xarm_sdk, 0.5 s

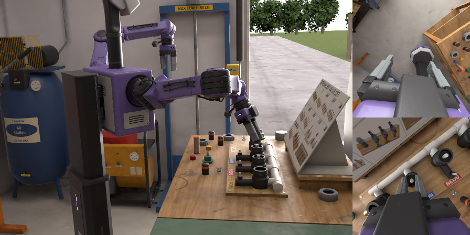R 452 -401 107, 17 -43 -89, -93 -37 0, 23. L 494 318 328, 0 0 -100, 0 -100 0, 94. Base. Camera -601 -1491 553, 52 82 -23, 84 -54 -4
right.set_servo_cartesian([452.5, -400.6, 107.4, 179.7, -27.7, -68.4])
right.set_gripper_position(209)
left.set_servo_cartesian([493.8, 317.8, 328.0, -180.0, 0.1, 0.0])
left.set_gripper_position(850)
base.move(0.0, 0.0, 0.0)

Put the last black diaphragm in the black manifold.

right.set_servo_cartesian([429.3, -364.7, 153.5, 179.8, -14.8, -50.5])
left.set_servo_cartesian([493.4, 317.5, 328.3, -180.0, 0.0, 0.0])
